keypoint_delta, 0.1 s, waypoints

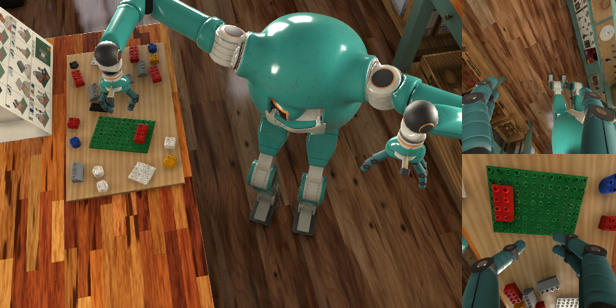R -373 1272 1047, -4 100 0, -100 -4 -1, 43, tips 0 -31 145, 12 30 147, -12 30 147. L 401 1125 696, 0 100 -1, -96 0 29, 126, tips 0 75 145, 12 -74 147, -12 -74 147. Base. Camera 2158, -1 83 56, 100 1 0

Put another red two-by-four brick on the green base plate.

R437495563504501508496501490t500501500i500500500m500500500 L499500499502500501502500501 B500500500
